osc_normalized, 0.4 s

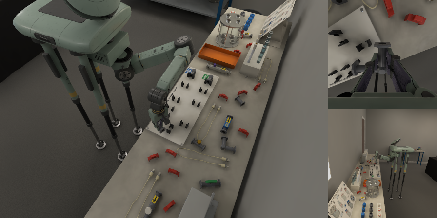R 530 -183 117, 1 0 -100, -49 -87 0, 18. Base. Camera 805 -709 1080, -25 53 -81, 91 41 -1

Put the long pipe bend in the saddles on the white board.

[0.019, 0.245, -0.065, 0.003, 0.001, 0.448, 0.99, 0.000, 0.000, 0.000]
